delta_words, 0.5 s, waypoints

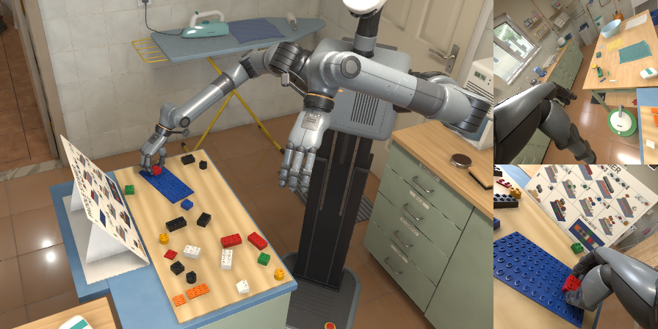R -288 1149 1420, 3 100 -3, -74 0 -67, 25, tips 17 25 123, 25 66 125, 6 67 124, -14 43 56. L 141 653 826, 0 100 0, 35 0 94, 96, tips 17 13 122, 29 -106 123, 6 -107 125, -18 -107 121. Camera 1191, 3 62 79, 100 -5 0

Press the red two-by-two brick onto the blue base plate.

R down 9 close 15t504532488i498481494m500484493r500500500
